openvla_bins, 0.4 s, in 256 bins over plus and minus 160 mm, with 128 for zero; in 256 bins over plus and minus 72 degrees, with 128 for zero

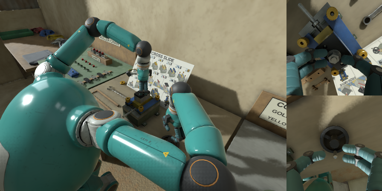R 124 173 642, -2 79 61, 47 54 -70, 32, tips 0 -26 129, 12 24 131, -12 24 131. L -3 -19 783, -2 79 61, -5 -61 79, 26, tips 0 22 129, 12 -21 130, -12 -21 130. Base. Camera 1453, 2 -79 -61

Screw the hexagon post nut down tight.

128 128 128 128 128 128 65 128 128 128 128 128 128 128 128 128 128 128 128 128 124 125 45 128 125 128 128 130 128 128 130 128 128 128 128
